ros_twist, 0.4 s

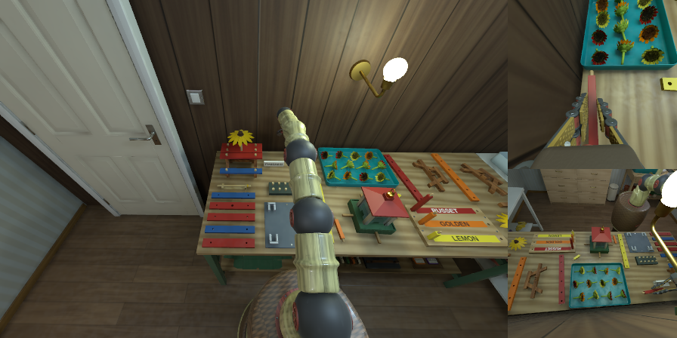R 816 -446 129, -2 -51 -86, -95 27 -14, 17. Base. Camera 56 159 925, 62 -24 -75, -35 -94 0

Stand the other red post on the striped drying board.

twist: {linear: {x: 0.001, y: 0.002, z: 0.000}, angular: {x: 0.00, y: 0.00, z: 0.00}}
gripper: {position: 0.007}
cmd_vel: {linear: {x: -0.006, y: -0.016}, angular: {z: 0.000}}
